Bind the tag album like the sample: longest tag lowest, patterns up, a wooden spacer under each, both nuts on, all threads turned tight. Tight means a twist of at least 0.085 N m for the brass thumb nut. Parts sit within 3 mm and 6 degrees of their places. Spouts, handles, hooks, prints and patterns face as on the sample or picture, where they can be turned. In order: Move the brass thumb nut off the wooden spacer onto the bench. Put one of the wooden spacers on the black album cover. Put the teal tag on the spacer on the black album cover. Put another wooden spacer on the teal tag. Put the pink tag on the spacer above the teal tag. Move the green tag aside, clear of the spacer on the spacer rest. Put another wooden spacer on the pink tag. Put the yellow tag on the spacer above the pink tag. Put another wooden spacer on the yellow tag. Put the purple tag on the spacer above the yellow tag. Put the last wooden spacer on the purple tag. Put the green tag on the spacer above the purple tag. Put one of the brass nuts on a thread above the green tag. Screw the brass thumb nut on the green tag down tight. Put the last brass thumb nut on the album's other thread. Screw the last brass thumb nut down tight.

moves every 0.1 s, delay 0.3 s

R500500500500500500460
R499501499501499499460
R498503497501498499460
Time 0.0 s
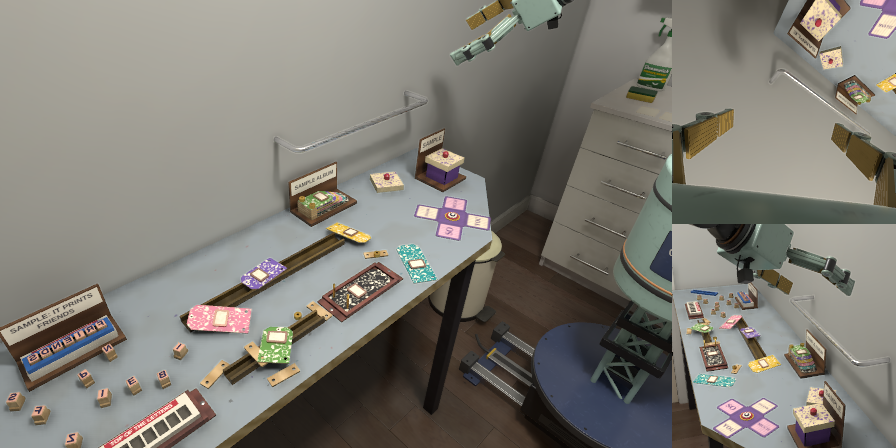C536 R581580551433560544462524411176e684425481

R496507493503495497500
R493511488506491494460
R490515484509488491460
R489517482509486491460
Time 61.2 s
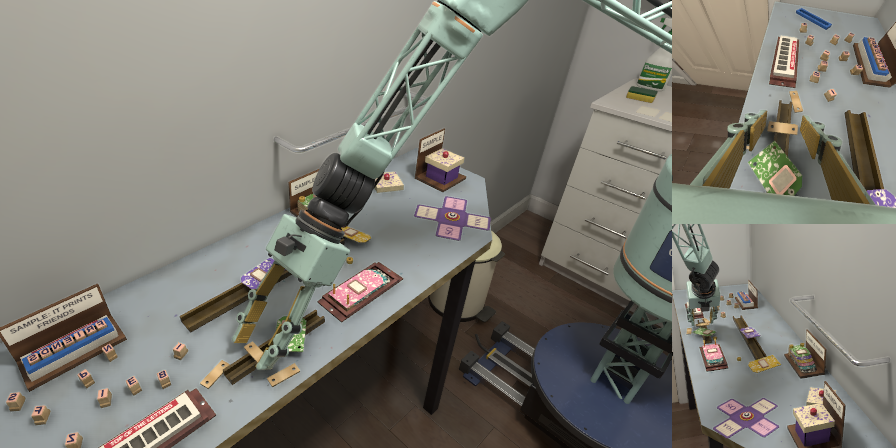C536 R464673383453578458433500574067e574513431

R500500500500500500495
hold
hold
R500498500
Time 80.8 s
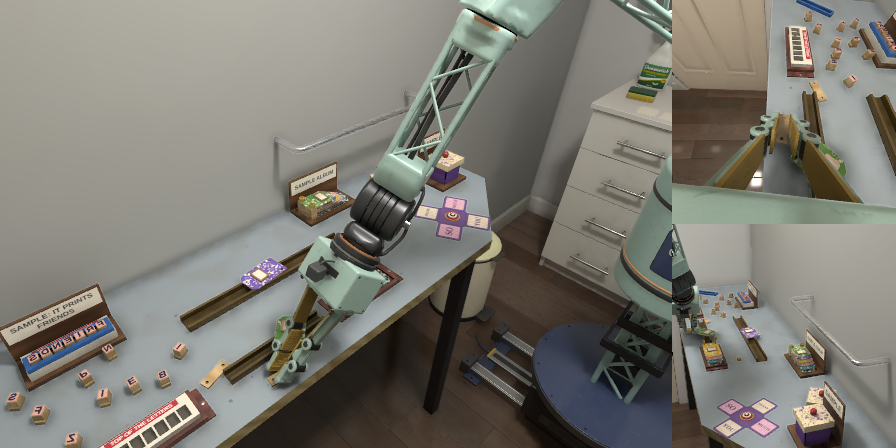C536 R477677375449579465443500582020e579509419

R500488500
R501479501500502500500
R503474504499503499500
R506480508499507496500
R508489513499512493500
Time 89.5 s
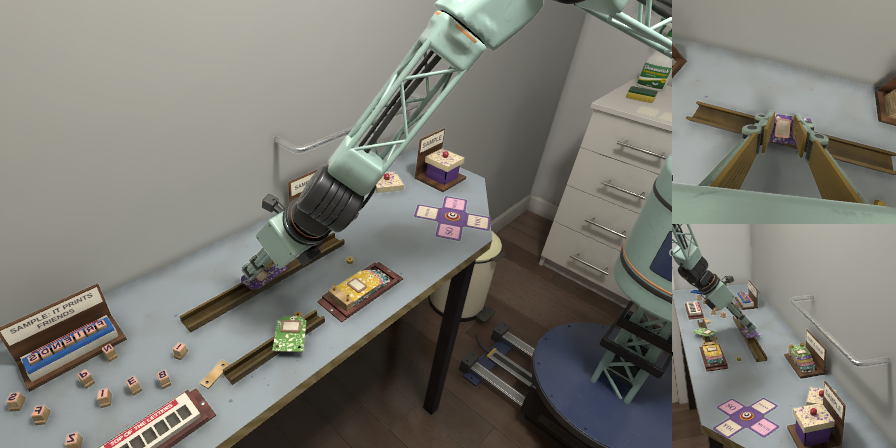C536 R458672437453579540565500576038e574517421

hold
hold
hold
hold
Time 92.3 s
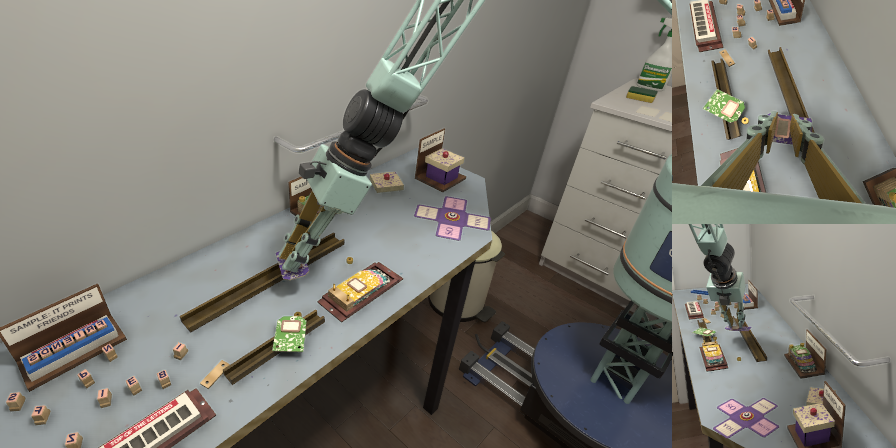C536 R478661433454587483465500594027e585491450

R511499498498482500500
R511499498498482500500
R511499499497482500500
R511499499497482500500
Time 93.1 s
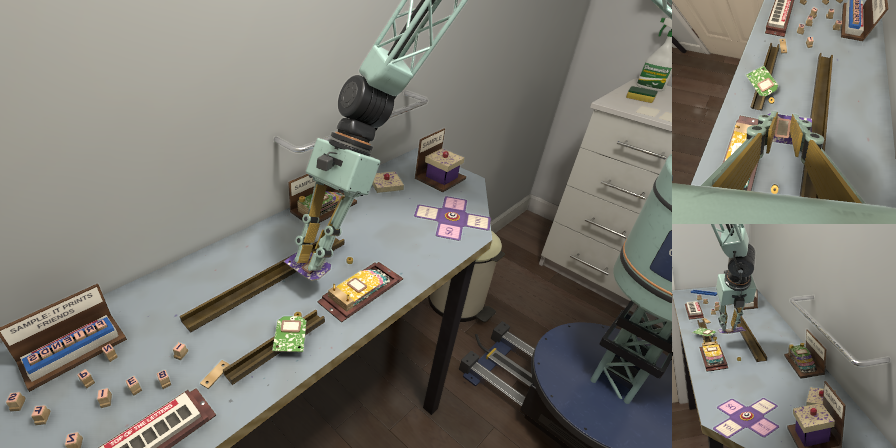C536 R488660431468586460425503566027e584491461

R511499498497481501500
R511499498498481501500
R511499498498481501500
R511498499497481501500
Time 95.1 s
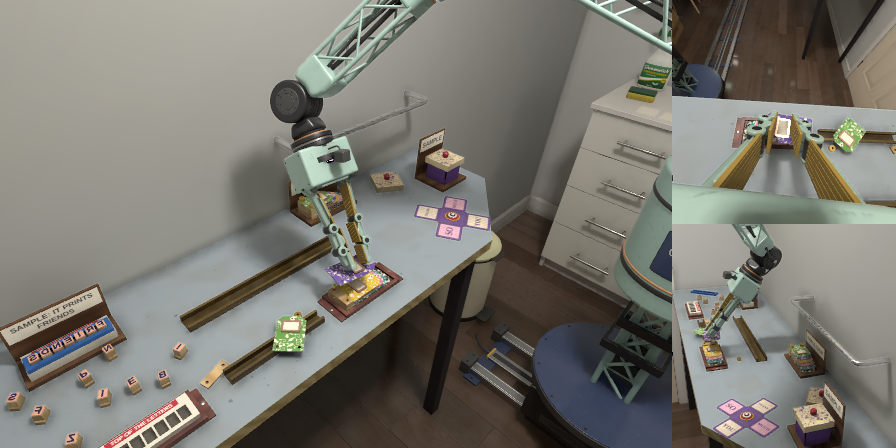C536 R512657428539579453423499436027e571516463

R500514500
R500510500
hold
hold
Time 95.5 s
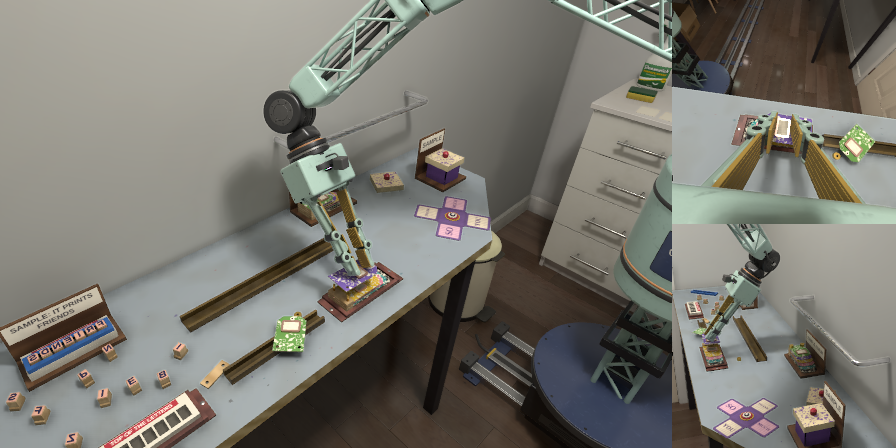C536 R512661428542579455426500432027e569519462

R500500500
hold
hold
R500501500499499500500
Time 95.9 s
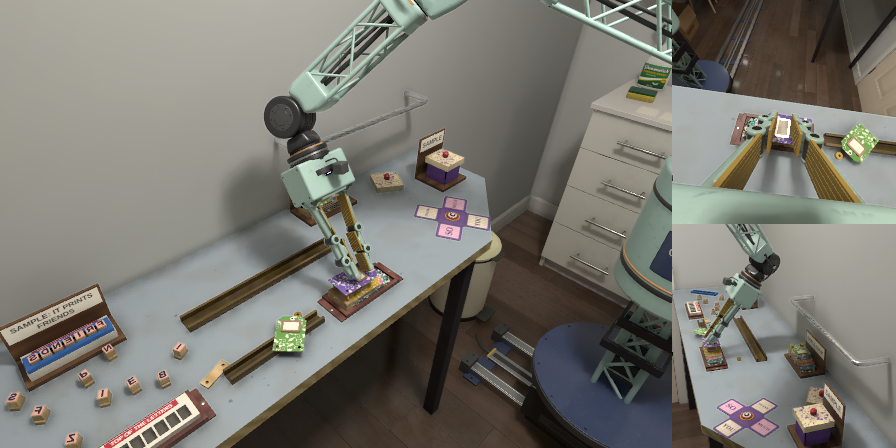C536 R512663428541579455426500433027e569521462

R500503500499497500500
R500505500500497499500
R500505500
R500507500500499500500
R500509500
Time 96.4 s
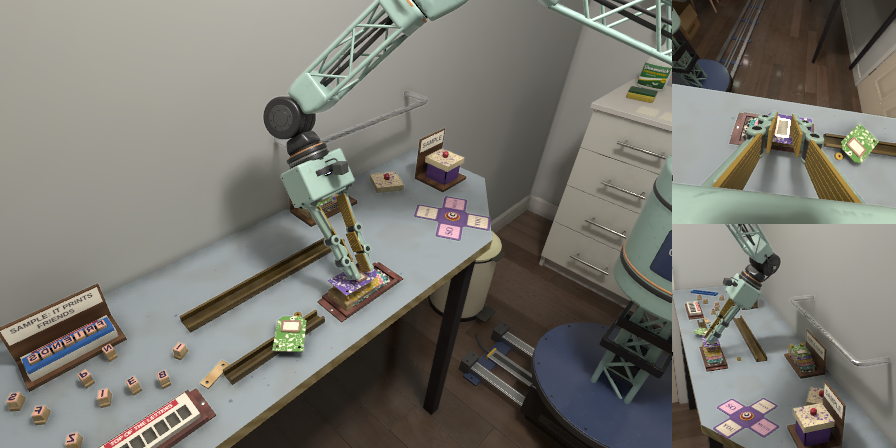C536 R512663428542579455427499431027e568522462

R500510500
R500508500
hold
hold
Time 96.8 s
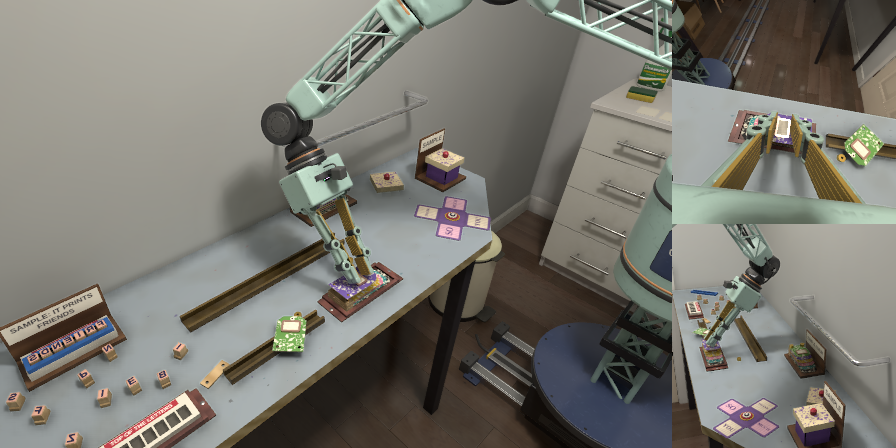C536 R512666428543578456429500430027e567525462

hold
hold
R500500500500500500507
hold
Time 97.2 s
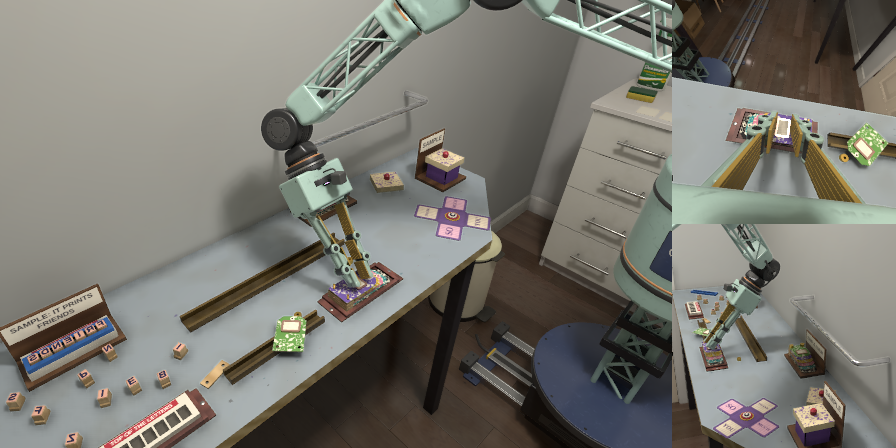C536 R512668428544578456429500430027e566527462

hold
hold
hold
hold
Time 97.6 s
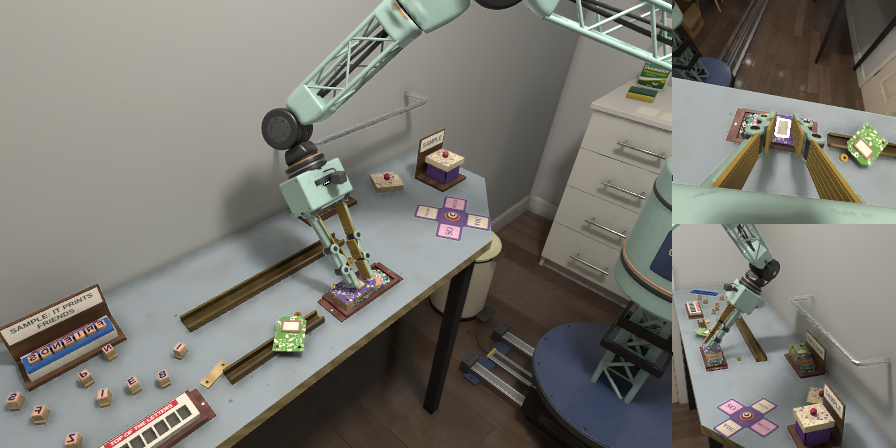C536 R512668428543578456429500430034e566526462

R500497500
R500493500
R497488498500502501500
R493486494501504502500
R484490487501509502500
R475496479502515503500
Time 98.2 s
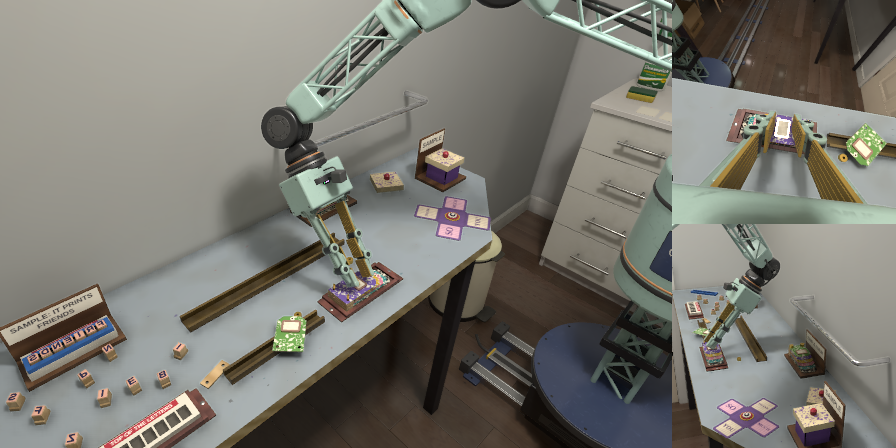C536 R512666428543579456429500430034e567524462

R469503474501518503500
R467503472501519503496
R466505472501520503500
R466504472500521503500
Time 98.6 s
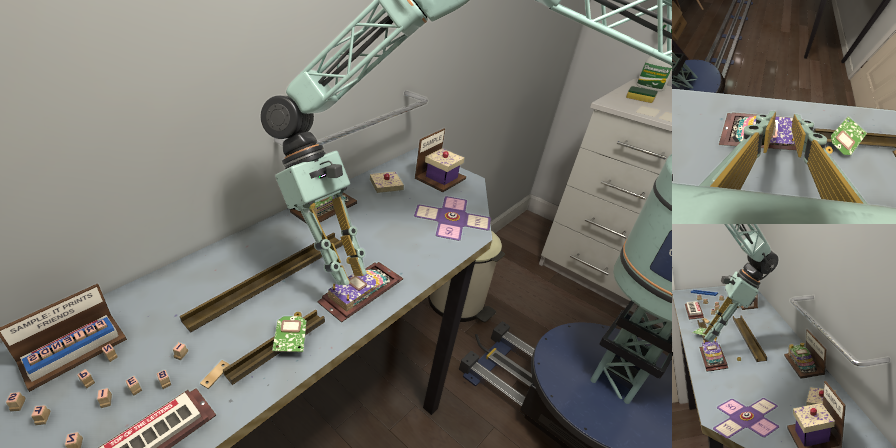C536 R506663423535581452420499439034e568521460

R466503472499521503500
R465504471499521503500
R465504471499521503500
R465504471498521502500
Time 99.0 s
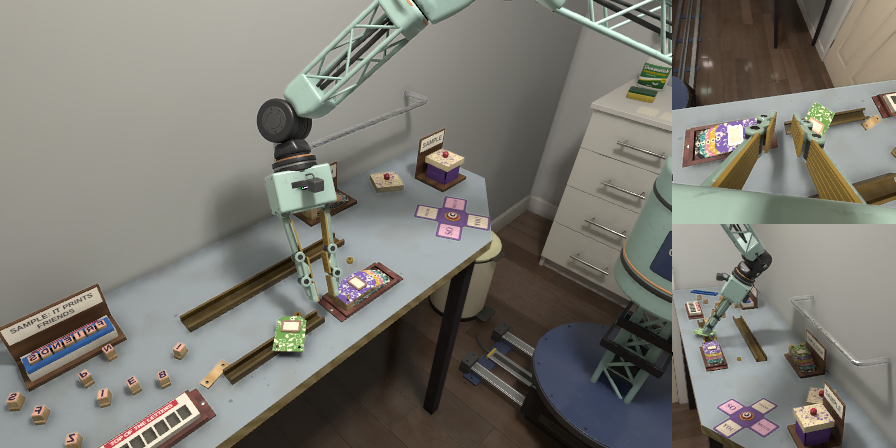C536 R490665410518582446406498466030e568522455

R465504472498520502500
R465504471498520502500
R465504471497520502500
R464504471497520502500
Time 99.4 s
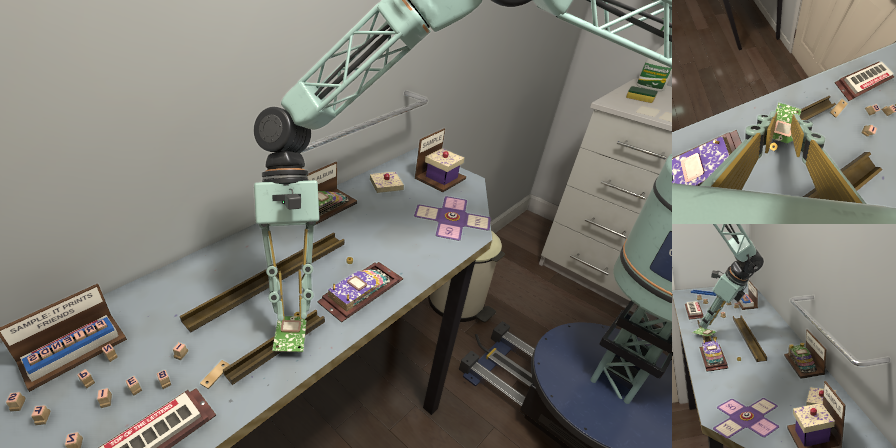C536 R477666400503582443400497491030e567524451

R465504471496520502500
R465503471496520502500
R465504472496519502500
R467505472496518502500
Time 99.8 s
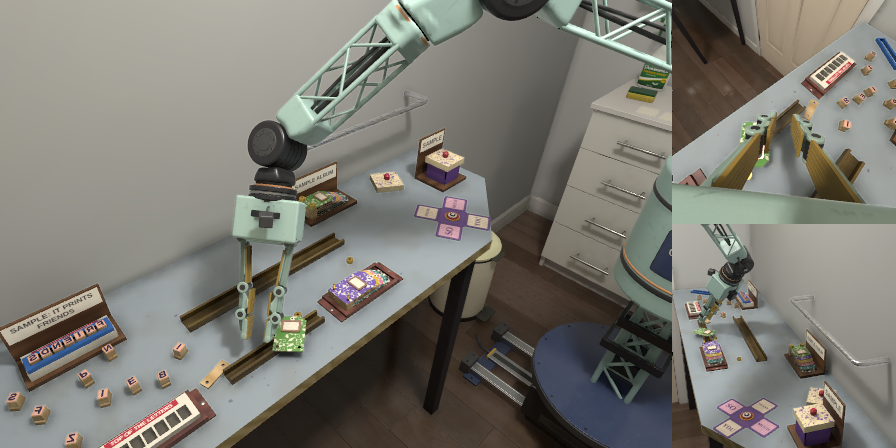C536 R461668386486580442402498521030e566529442

R474506479496515502500
R482505486497510502500
R491505494498506502500
R497505498
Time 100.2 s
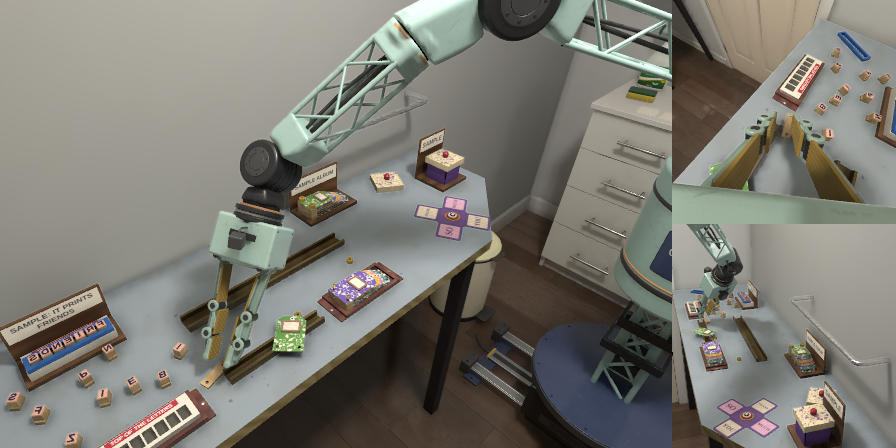C536 R447670375472577443410500545030e565535435

hold
hold
hold
R500503500
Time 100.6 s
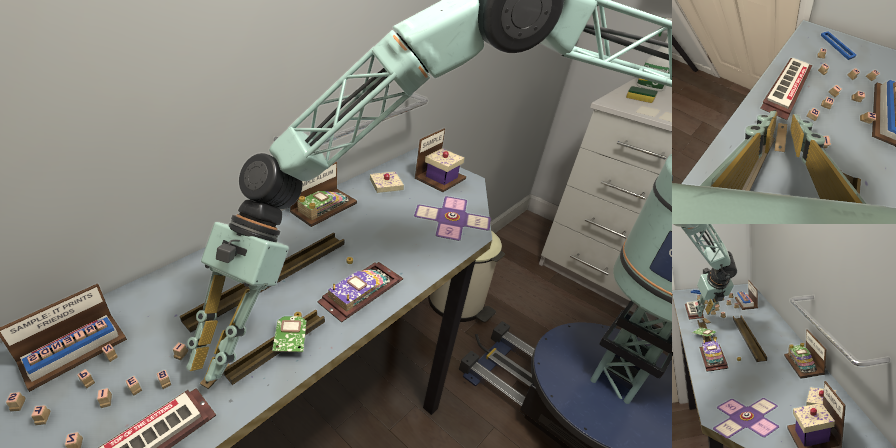C536 R444672373467576444414500551030e565536433

R500506500
R500510501500500499500
R500511501
R500509501
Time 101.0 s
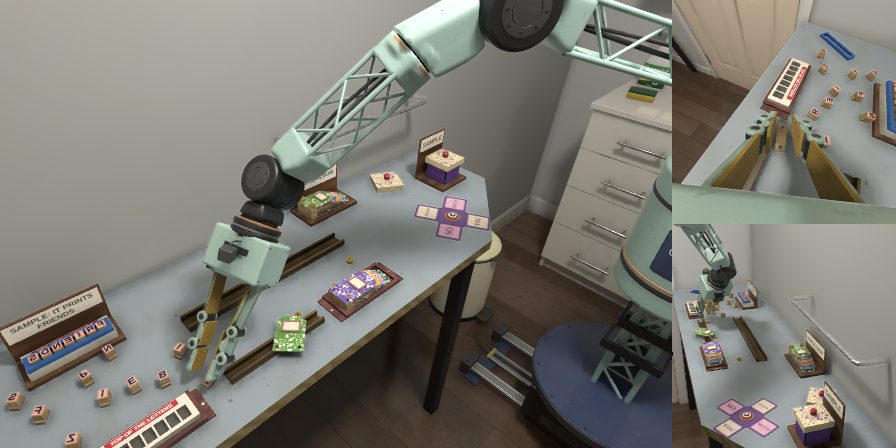C536 R444672373466576444414499551030e565537433

R500505500
R500502500
hold
hold
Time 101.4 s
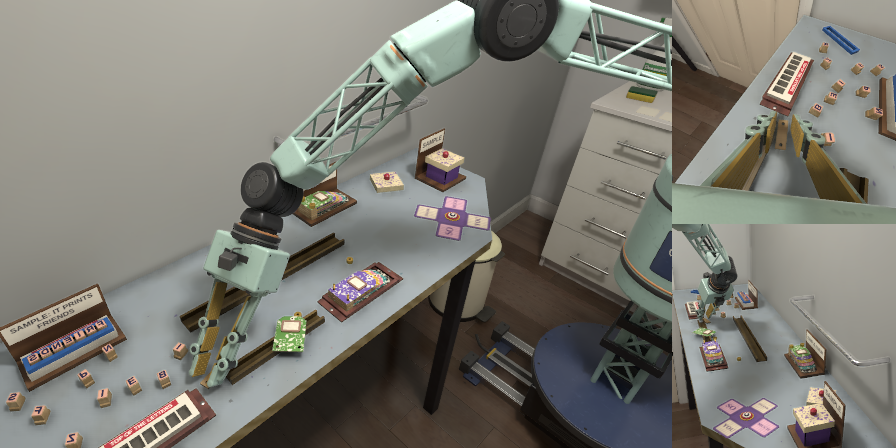C536 R444676373467576444414500551030e564539434

R500500500500500500486
hold
hold
hold
hold
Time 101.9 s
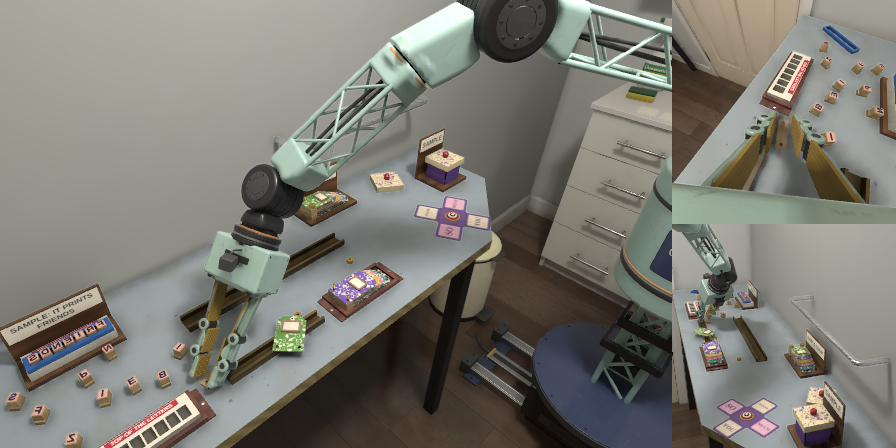C536 R444677373467576444414500551030e564540433

R500500500500500500494
hold
hold
R500495500
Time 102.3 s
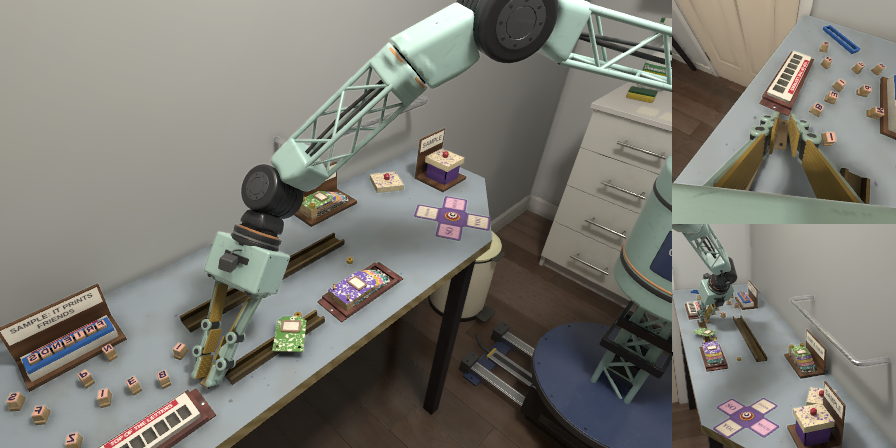C536 R444677373467576444414500551020e564540433

R500490500
R501483500
R501480501501501500500
R505483504500505498500
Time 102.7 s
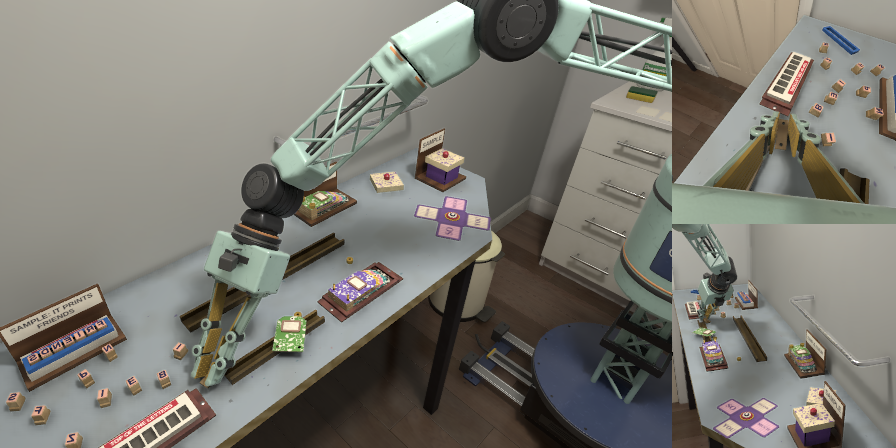C536 R444675373467576444414500551020e564538434

R509491508500509496500
R514497511500513495500
R517498513500516493500
R518497515500518493500
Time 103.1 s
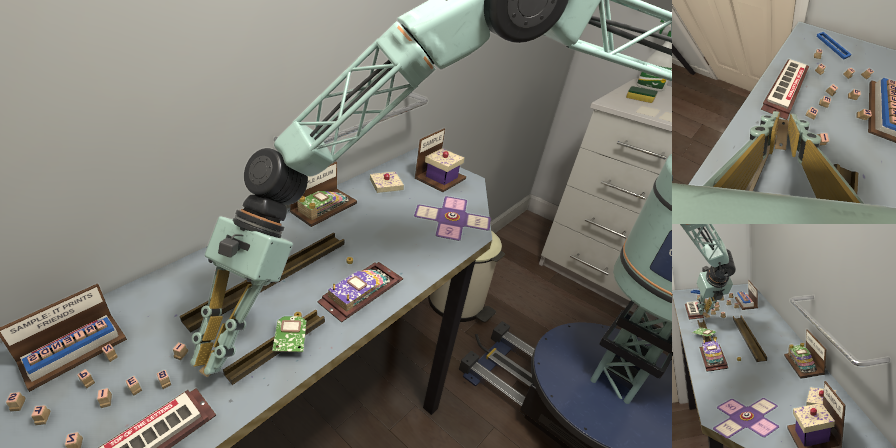C536 R446669374464576446418502557020e567530433

R519497515501518493500
R520497515501518493500
R519497515502518494500
R520498515502518494500
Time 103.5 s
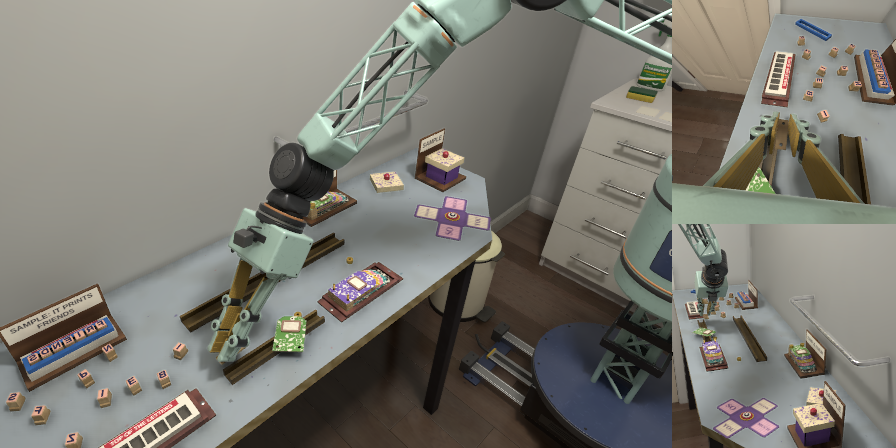C536 R452668380459578453433509573020e570521433

R520498515502519494500
R521499516502519495500
R522498517502519496500
R523499517503518496500
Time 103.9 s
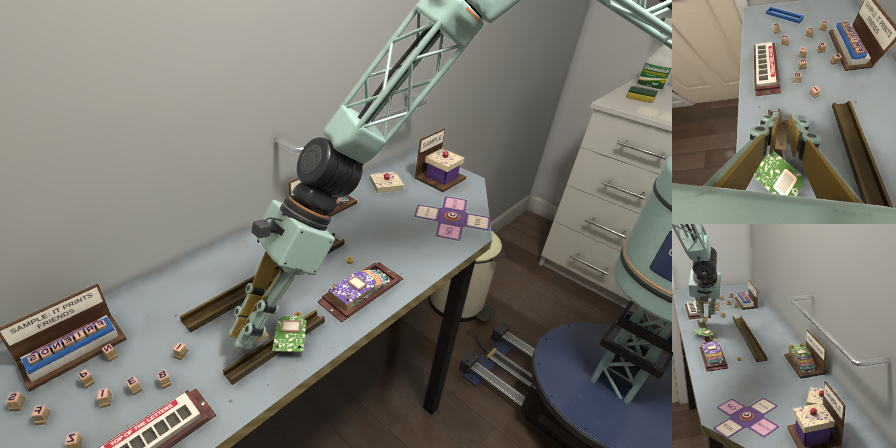C536 R461666387453582467459513590020e577508429

R523498517504518497500
R523500517507517499500
R523499517508516501500
R526502518508516500500
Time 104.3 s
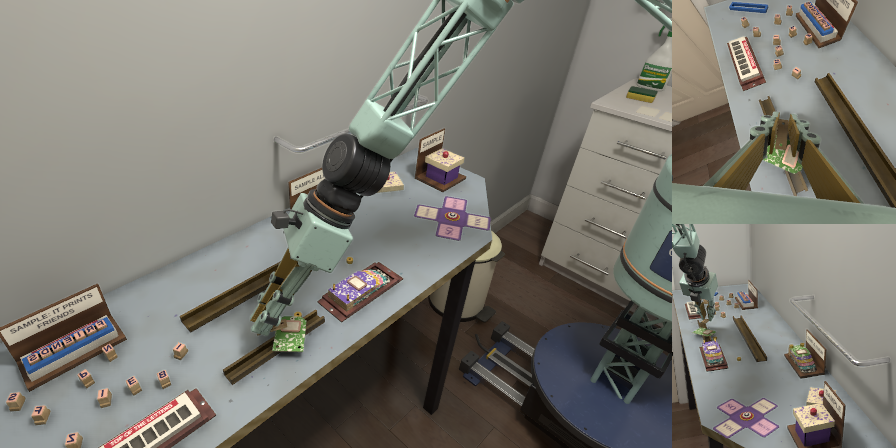C536 R468665393450584479481513597020e581502427

R524500518505518500500
R521498517503519501500
R524500518503519500500
R521499517504519501500
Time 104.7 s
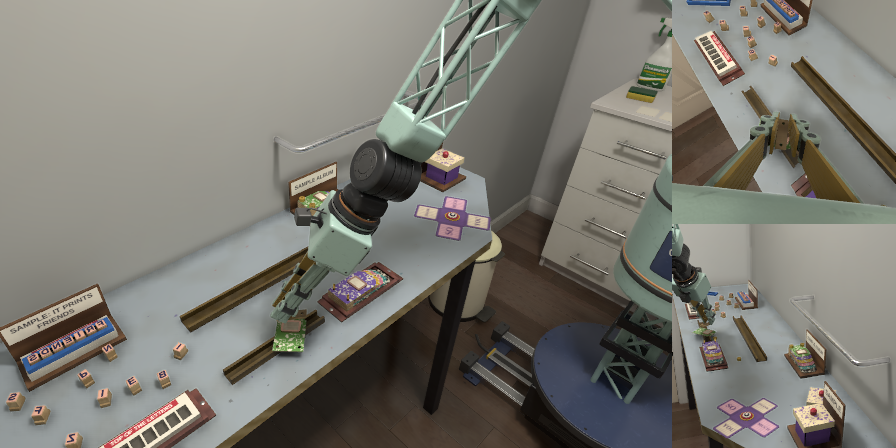C536 R477663401447585500508505600020e587495419

R521499517504520501500
R521497517504520502500
R521497516504520503500
R520497516505519503500
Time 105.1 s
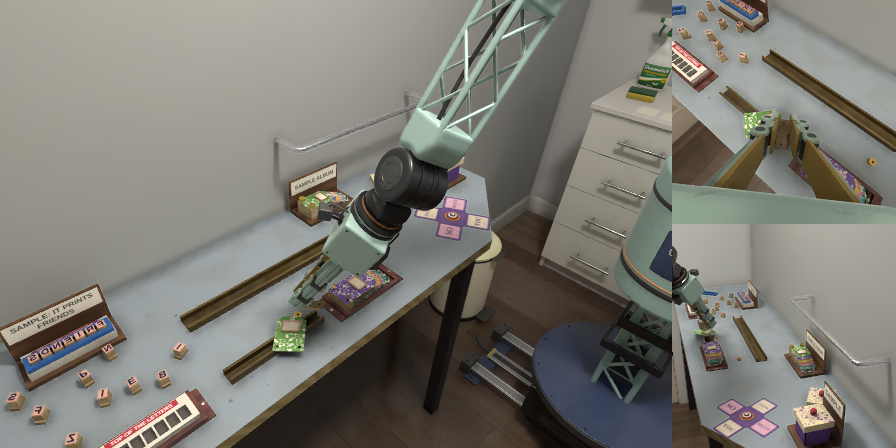C536 R486663407448584514531503595020e590492415

R519497516505519504500
R519498516505519504500
R518498515505518504500
R513499511504514503500
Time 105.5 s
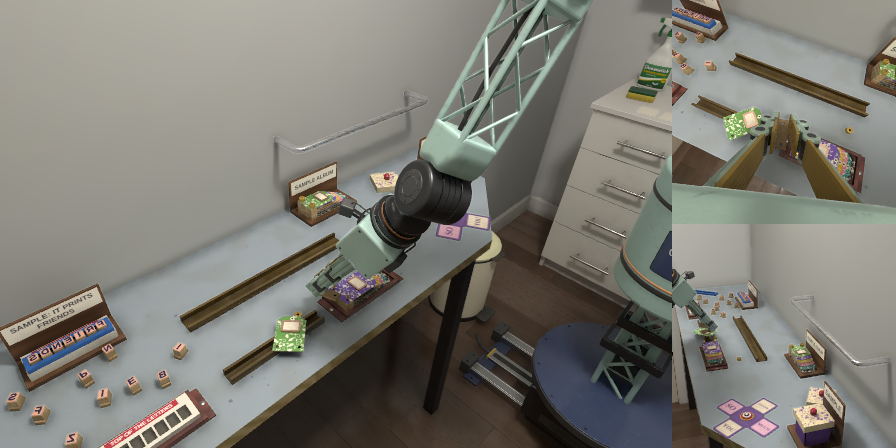C536 R496661415451580534558501582020e593491408

R508500507503509502500
R503505503502505501500
R501509501
R499509499
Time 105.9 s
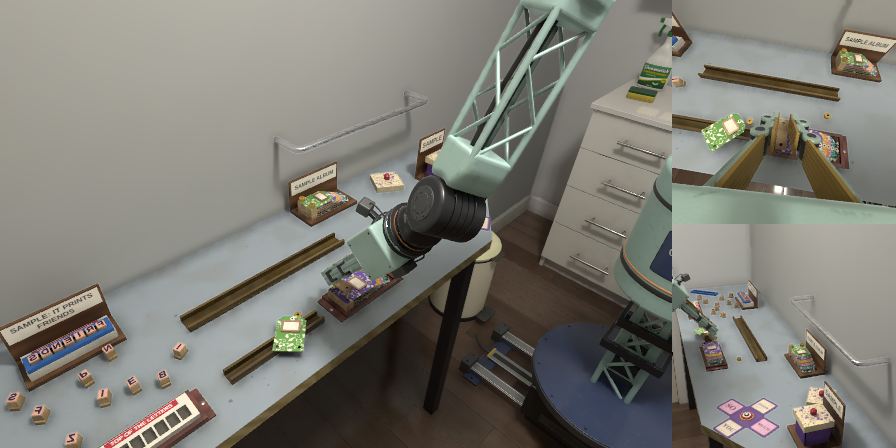C536 R502660420455576547573501569020e594493403

R499506500
hold
hold
hold
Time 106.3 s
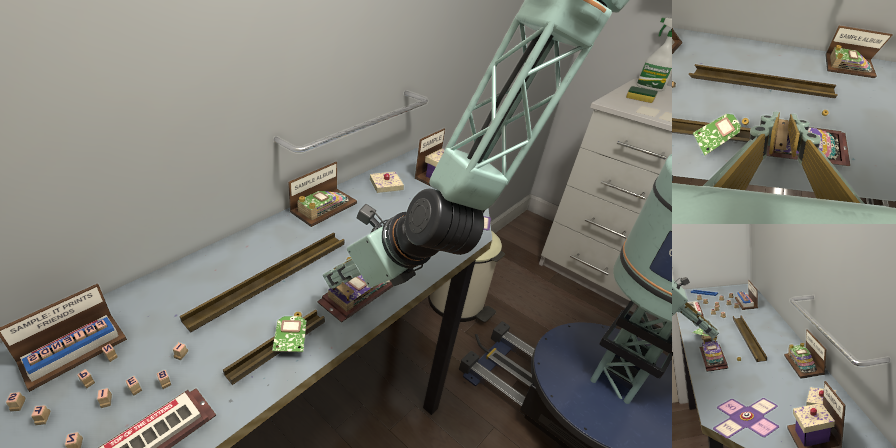C536 R502664421456576549574500567020e592496402

hold
R500501500
R500502500
R500504500
R500507500500499500500
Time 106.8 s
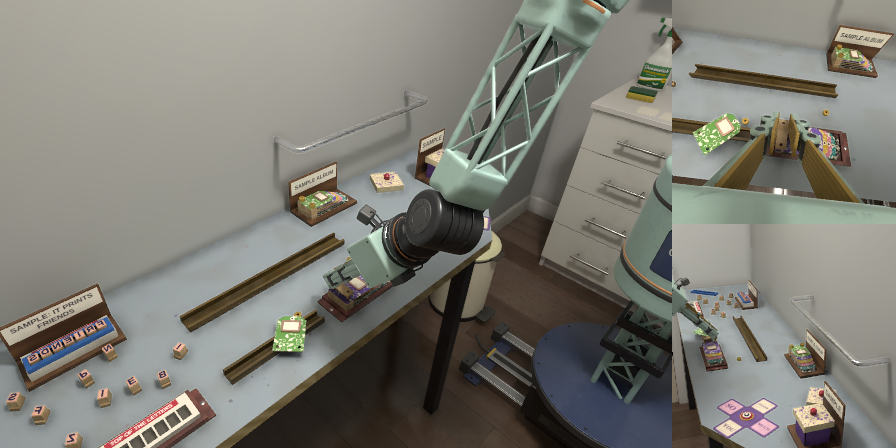C536 R502664421456576548574500567020e592496402

R500510500
R500510500
R500508500
hold
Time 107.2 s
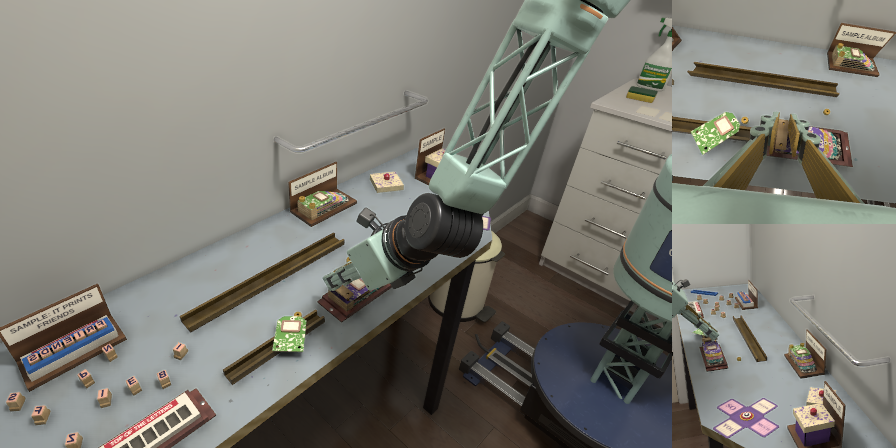C536 R502666421456576548573500568020e591497402

hold
R500502500
R501501500
R501500500
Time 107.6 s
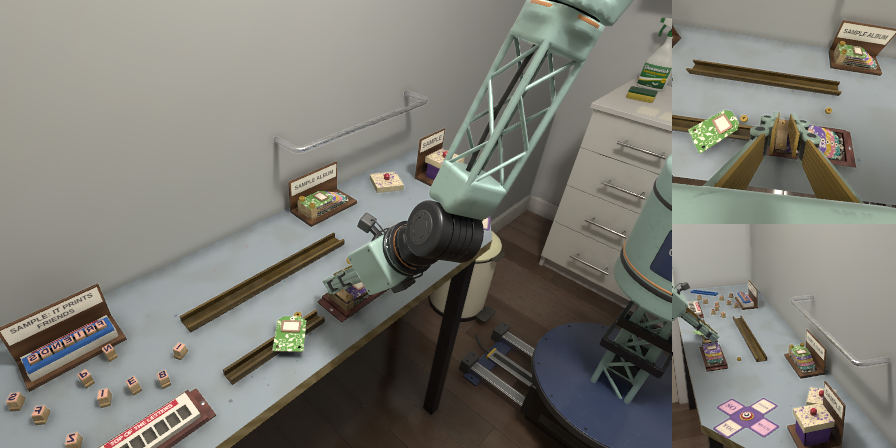C536 R502668421455575548573500568020e590499401

R501499500
hold
R500501500
R500503500
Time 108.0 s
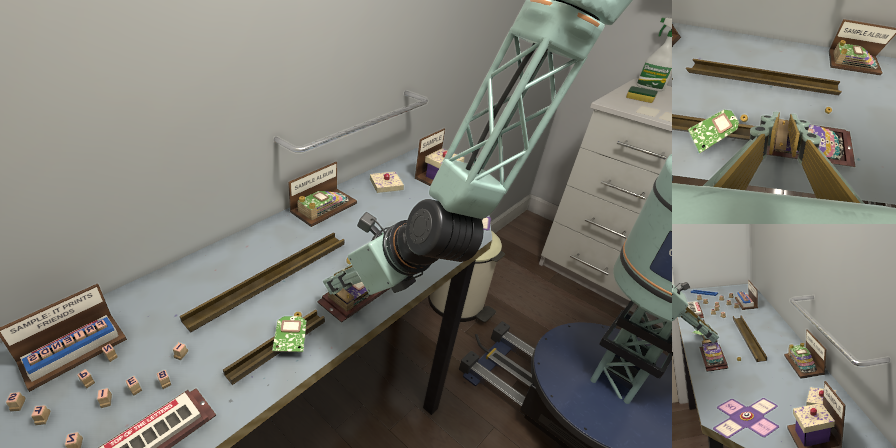C536 R502668421455576548573500568020e591499402

R500504500
hold
hold
hold
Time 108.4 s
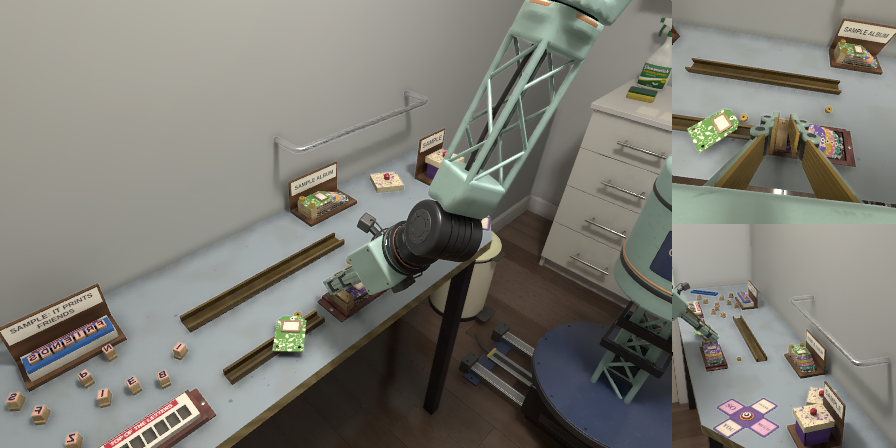C536 R502669421455576548573500568020e590500401

R500500500500500500510
R500500500500500500506
hold
hold
hold
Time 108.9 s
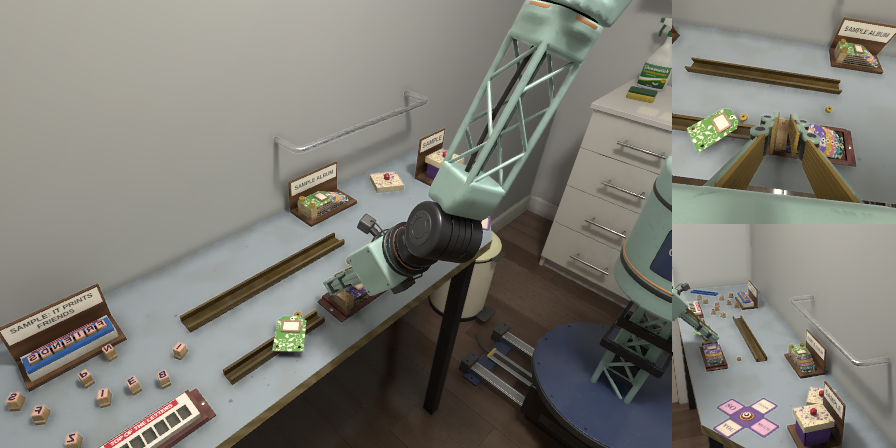C536 R502669421455576548573500568020e590500401

hold
R500495500
R500489500
R499480500500499501500
R497477498499497501500
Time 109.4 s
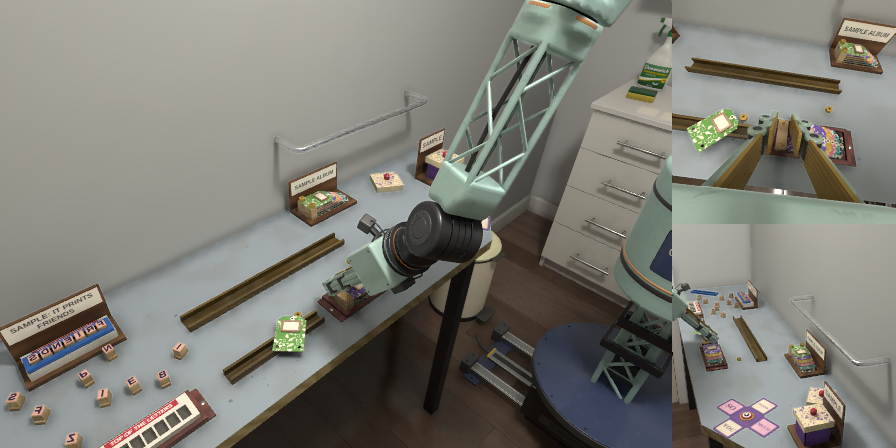C536 R502668421455576548573500568026e590499401

R493482493499493501500
R488492489499488500512
R484502486500485500500
R482504485500483500500
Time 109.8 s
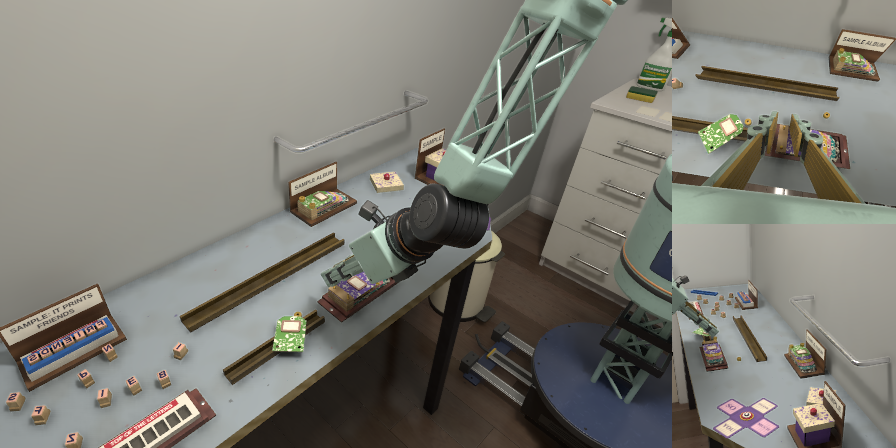C536 R501660419452575545570502572026e594492404

R482505483499482500500
R482505483498481499500
R482505483498481499500
R482505483498481499500
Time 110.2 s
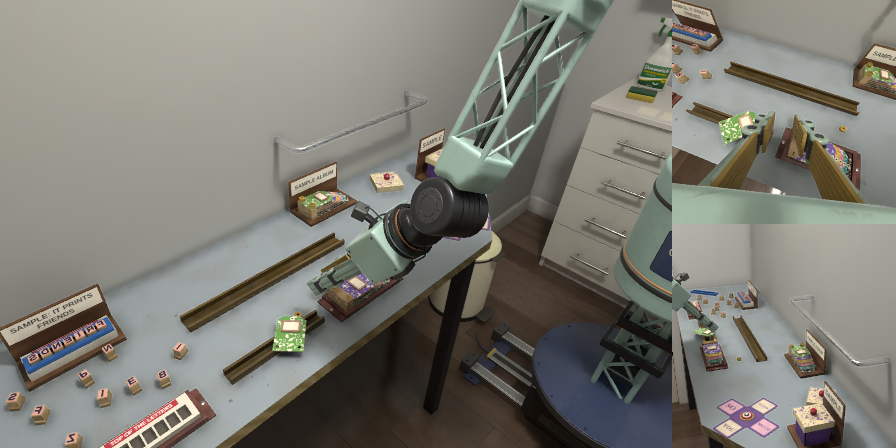C536 R494661413444576533551501586038e593493406

R482506483499482499500
R482505483499482498500
R482506482499482498500
R483505485499484499500
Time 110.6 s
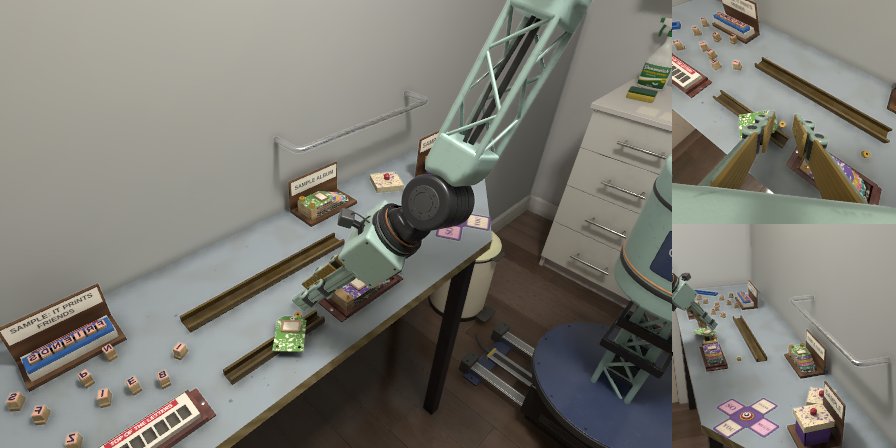C536 R487663407439577519531501595038e591493409

R488506489500488499500
R492506493500492499500
R496505496499495500500
hold
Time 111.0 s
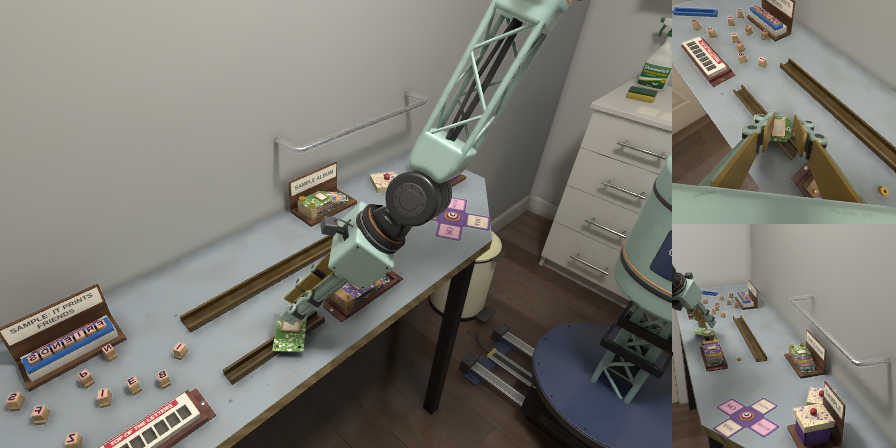C536 R480666400439579505507499600038e588496414

hold
R499500500
hold
hold
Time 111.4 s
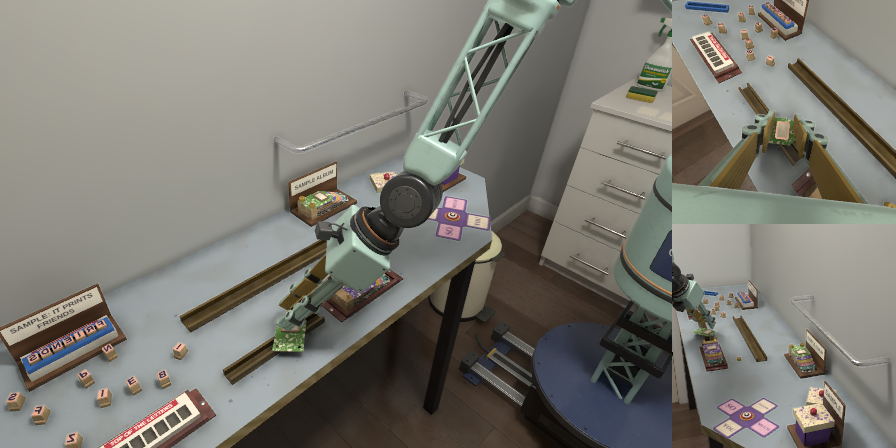C536 R479667399439579502503500600038e587497415

R500503500
R500506501
R500510501
R500511501
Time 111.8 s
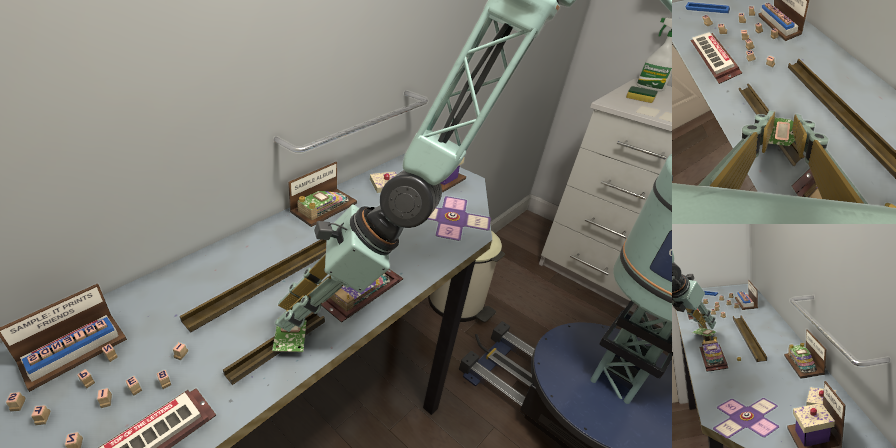C536 R479667399439579501503500600038e586498415

R499510500
R499506500
hold
hold
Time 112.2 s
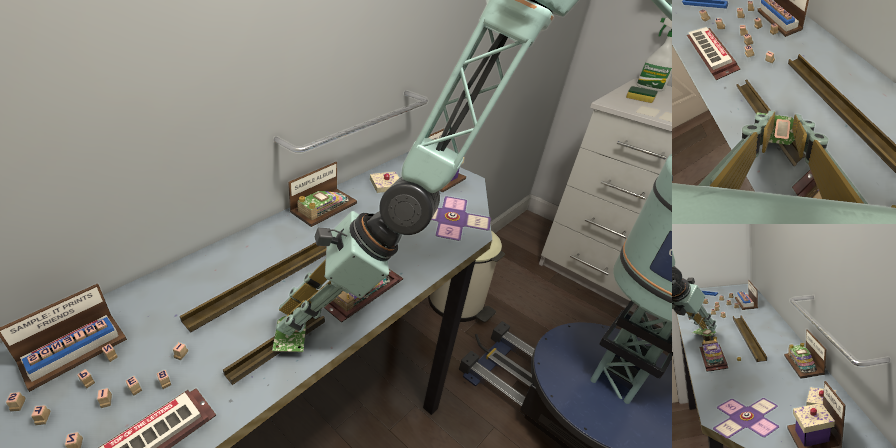C536 R479671399439579501503500600038e585500415

R500500500
R500500500500500500489
hold
hold
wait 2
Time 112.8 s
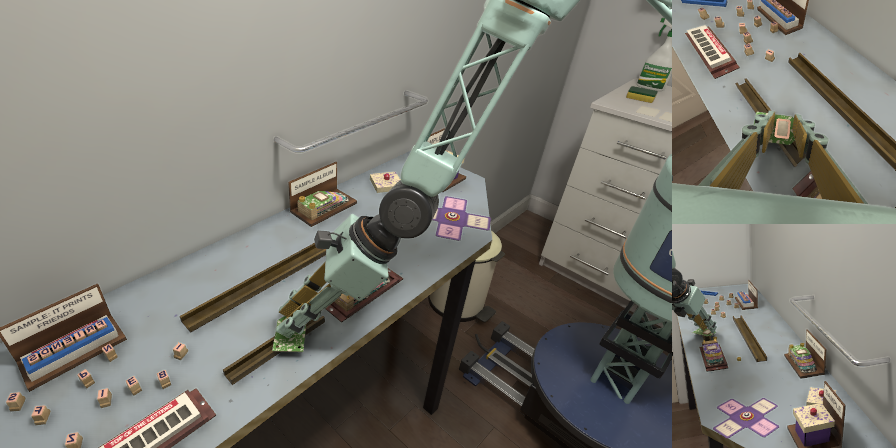C536 R478672399439579501503500600037e584501415

hold
R500496500
R500490500
R502480501500501501500
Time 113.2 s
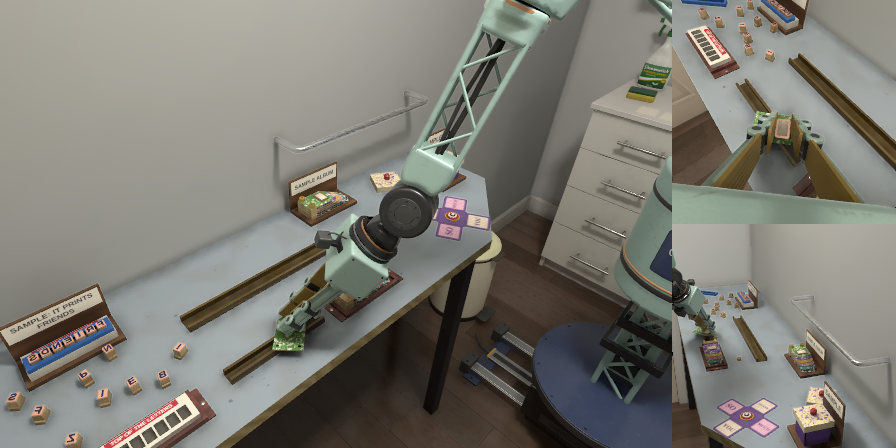C536 R478672399439579501503500600028e584501415

R505474504499503502500
R511478509499508501500
R517486515499512500500
R523494518499515500500
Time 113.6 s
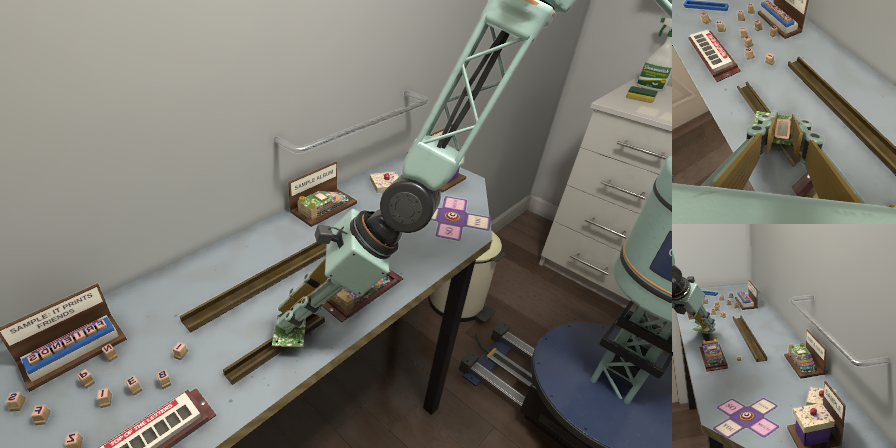C536 R479666400438578502504501600027e588496415

R526495521500517500500
R527497521501518499500
R527498522501519499500
R527497523501519499500
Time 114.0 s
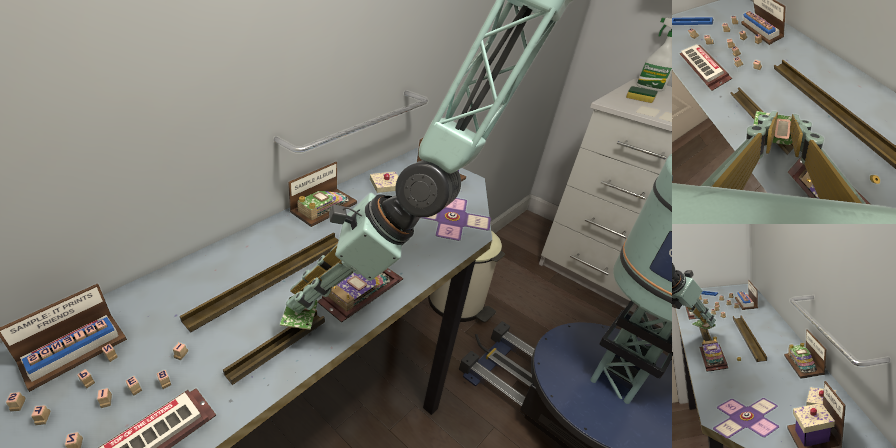C536 R487661406438578510521504598027e592490414

R527497523502519498500
R528497522502519498500
R527497521502519498500
R526497521502519498500
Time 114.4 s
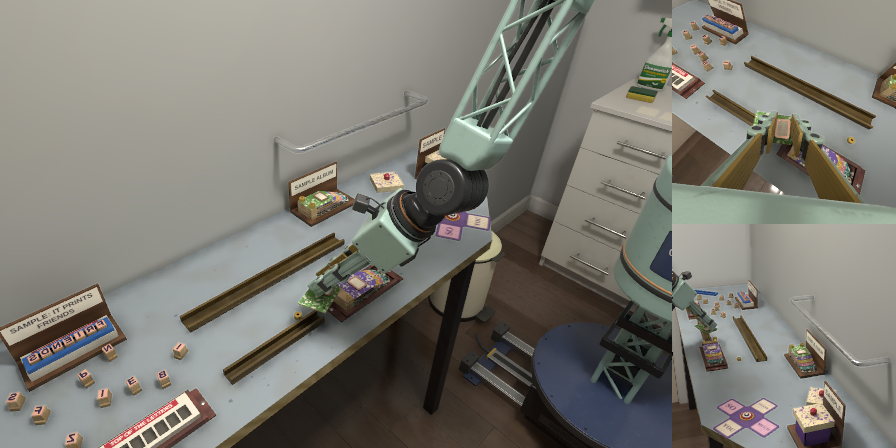C536 R498659415443578525545504589027e596486411

R524498519502518498500
R518500514502514498500
R511503508501509498500
R504509503
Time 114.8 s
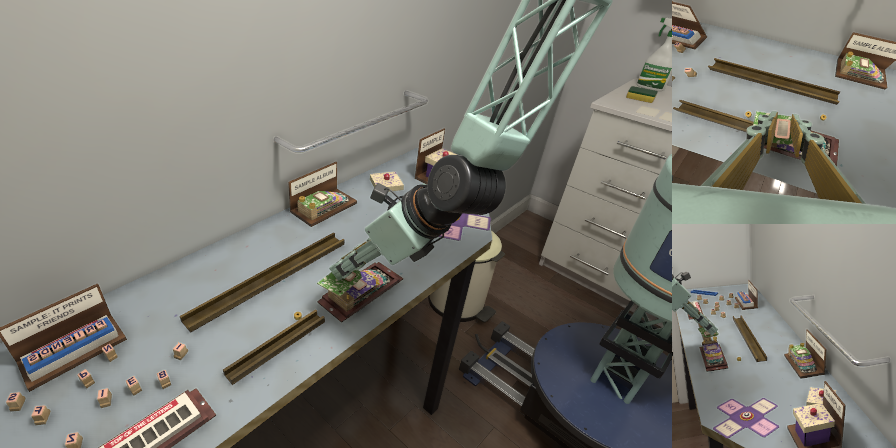C536 R508657423451579538564503577027e598485410

R501515501
R500514500
R500509500
R500503500
